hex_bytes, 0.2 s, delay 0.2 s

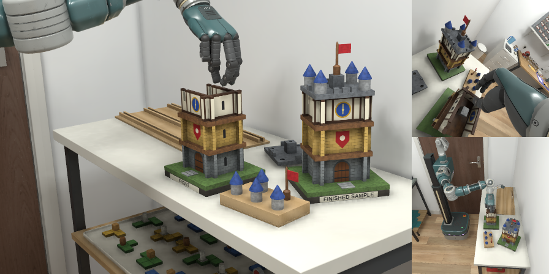R 21 223 1154, 0 100 -3, 58 -2 -81, 18, tips 15 30 125, 24 63 126, 6 63 126, -10 40 61, -21 40 56. Base. Camera 438, -1 28 96, 100 4 0

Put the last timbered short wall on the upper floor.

91762C84C7FF8076B3D0E8008008008008008008008008008017FD8127FD80180F800800800
